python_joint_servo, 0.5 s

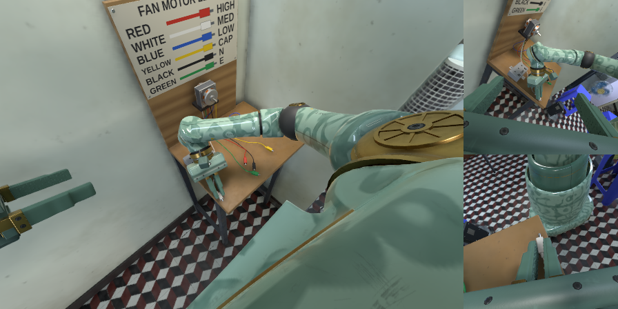R joints 58 38 -70 88 139 -129 106, 366 -195 19, -65 14 -75, 21 98 0, 10. L joints 41 29 -22 125 -120 86 -26, 446 42 285, 13 -91 -38, -88 -28 38, 110. Torso joints 254. Base. Camera 156 -51 557, 43 -42 -80, -69 -72 0
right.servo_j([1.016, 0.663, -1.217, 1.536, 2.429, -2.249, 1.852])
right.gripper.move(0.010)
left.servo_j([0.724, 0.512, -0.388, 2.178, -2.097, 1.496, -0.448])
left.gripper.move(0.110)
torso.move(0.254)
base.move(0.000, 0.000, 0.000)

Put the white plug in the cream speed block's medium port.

right.servo_j([1.067, 0.821, -1.173, 1.789, 2.355, -2.216, 1.931])
right.gripper.move(0.000)
left.servo_j([0.723, 0.512, -0.388, 2.177, -2.097, 1.495, -0.449])
